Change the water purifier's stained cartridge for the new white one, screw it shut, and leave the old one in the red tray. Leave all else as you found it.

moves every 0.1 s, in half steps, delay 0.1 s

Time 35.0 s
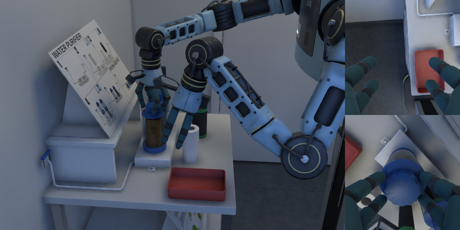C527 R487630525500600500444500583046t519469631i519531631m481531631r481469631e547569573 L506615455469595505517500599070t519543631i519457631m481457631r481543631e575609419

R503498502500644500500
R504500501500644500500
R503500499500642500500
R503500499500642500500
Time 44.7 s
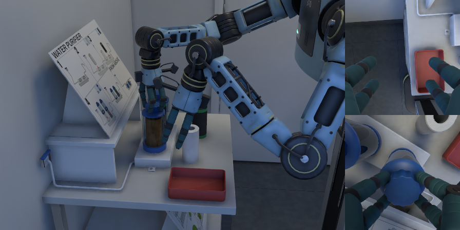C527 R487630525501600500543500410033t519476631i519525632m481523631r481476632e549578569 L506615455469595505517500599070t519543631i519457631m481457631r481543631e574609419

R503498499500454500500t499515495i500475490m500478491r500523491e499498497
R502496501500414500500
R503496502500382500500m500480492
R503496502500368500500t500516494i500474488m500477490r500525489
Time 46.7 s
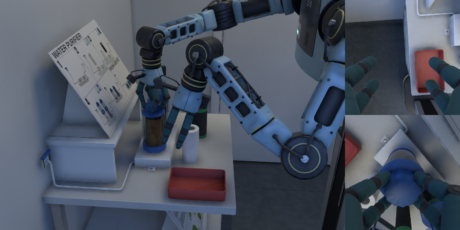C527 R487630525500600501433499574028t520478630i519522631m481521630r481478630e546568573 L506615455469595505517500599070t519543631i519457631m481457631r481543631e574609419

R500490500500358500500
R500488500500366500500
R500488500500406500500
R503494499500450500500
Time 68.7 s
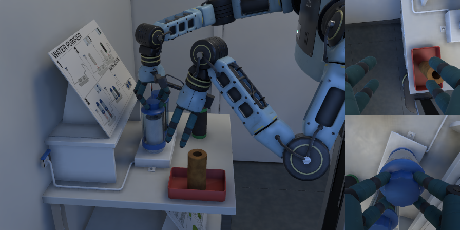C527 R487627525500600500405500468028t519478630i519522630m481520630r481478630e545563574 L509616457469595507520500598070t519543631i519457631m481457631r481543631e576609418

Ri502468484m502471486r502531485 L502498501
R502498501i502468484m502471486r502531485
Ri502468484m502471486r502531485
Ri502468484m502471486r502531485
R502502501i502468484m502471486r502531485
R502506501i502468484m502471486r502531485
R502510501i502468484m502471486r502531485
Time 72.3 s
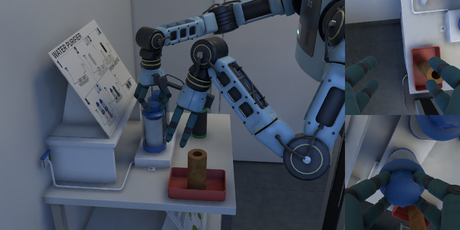C527 R487630525500600500595500531028t519478630i519522630m481521630r481479630e547571572 L509616457469595507520500598070t519543631i519457631m481457631r481543631e576609419

R499500502500648500500i502468484m502471486r502531485
R497500501500648500500i502468484m502471486r502531485
R499500502500648500500i502468484m502471486r502531485
R499500502499650502500i502468484m502471486r502530485
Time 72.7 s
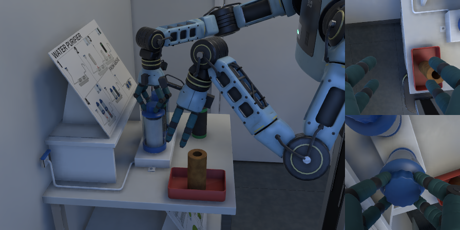C527 R487630525500600500584500446028t519478630i519522630m481521630r481479630e548573571 L509616457469595507520499598070t519543631i519457631m481457631r481543631e576609419

R499500502499650502500i502468484m502471486r502531485
R499500502500650500500i502468484m502471486r502531485
R499500502500648500500i502468484m502471486r502531485e507522483
R499500502500626500500i502468484m502471486r502531485
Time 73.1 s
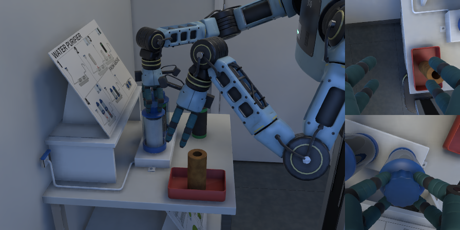C527 R487630525499600500523500403028t519478630i519522630m481520630r481479630e549576571 L509616457469595507520499598070t519543631i519457631m481457631r481543631e576609419

R499500502499580502500i502468484m502471486r502531485
R499500502499538502500i502468484m502472486r502531485
Ri502468484m502472486r502531485
Ri502468484m502472486r502531485
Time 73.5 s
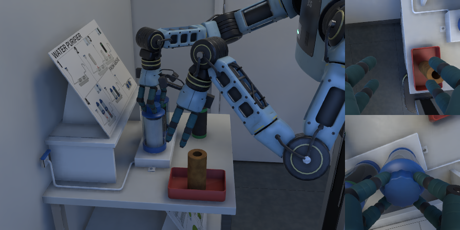C527 R487630525500600500457500410028t519478630i519522630m481520630r481479630e550579569 L509616457469595507520500598070t519543631i519457631m481457631r481543631e576609419

Ri502468484m502472487r502531485
Rt499515495i502473488m502477490r502525489
R499500502500498500500t500506499i501489497m501491497r501510497
R499498502500496500500t500499500i500501500m500501500r500499500
R499498502500492500500t500497500i500503500m500503500r500497500
R499498502499484502500t500495500i500505500m500505500r500496500
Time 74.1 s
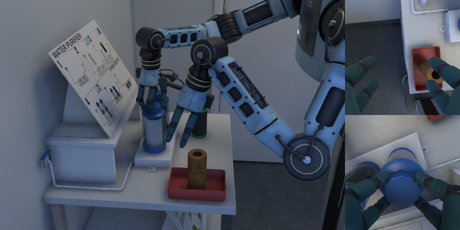C527 R487630525500600500456500410031t520477630i519523631m481521630r481477630e550579569 L509616457469595507520499598070t519543631i519457631m481457631r481543631e576609419

R502498501499460502500t499493500i500507500m500509500r500494500
R502498501502432501500t499493501i500507501m500509501r500493501
R503498502502400501500t499494501m500506501r500495501
R504498501500376500500t500499501i500502501m500502501
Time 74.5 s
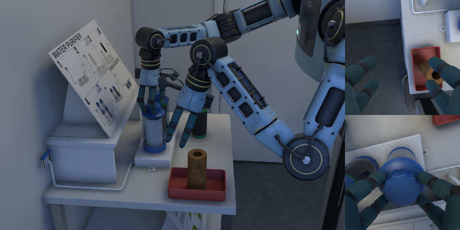C527 R486630525499600500475500403044t519469630i519529631m481529630r481471630e549578569 L509616457469595507520499598070t519543631i519457631m481457631r481543631e576609419

R504498501500362500500t500501500
R503498499500356500500
R502500501501356498500i500499500
R502498501502356501500
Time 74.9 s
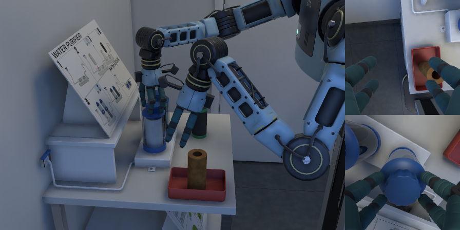C527 R487630525500600500550500413047t519468631i519532632m481531631r481469631e548575571 L509616457469595507520499598070t519543631i519457631m481457631r481543631e576609419

R503498502502356501500
R503498502500354500500
R503498502500354500500
R502498501500354500500
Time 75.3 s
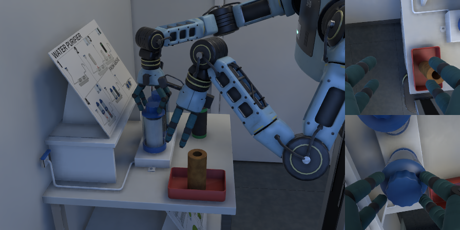C527 R487630525500600500595500470046t519469631i519531632m481531631r481469631e547572572 L509616457469595507520499598070t519543631i519457631m481457631r481543631e576609419

R503498499500356500500
R503500499500356500500
R503498499500356500500
R503498502500354500500
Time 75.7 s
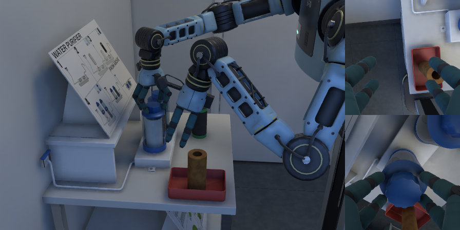C527 R487630525500600500579500562046t519469631i519531632m481531631r481469631e547570573 L509616457469595507520500598070t519543631i519457631m481457631r481543631e576609419

R502498501500354500500
R502498501500354500500
R502500501500356500500
R502498501500356500500
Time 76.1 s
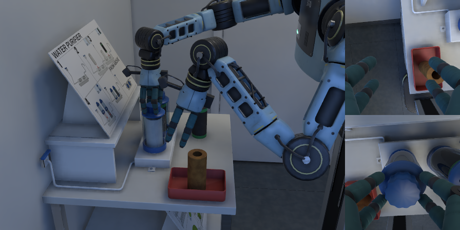C527 R487630525500600500504500600046t519469631i519531632m481531631r481469631e546567573 L509616457469595507520500598070t519543631i519457631m481457631r481543631e576609419

R502498501500356500500
R503498502500360500500
R504498501500398500500
R504498501500444500500
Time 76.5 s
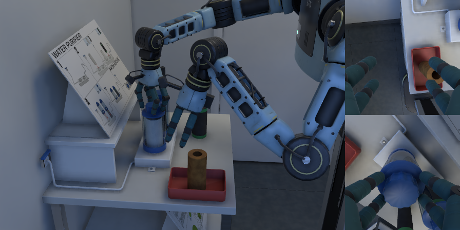C527 R487630525500600500428500569046t519469631i519531632m481531631r481469631e546565573 L509616457469595507520499598070t519543631i519457631m481457631r481543631e576609419

hold
hold
hold
hold
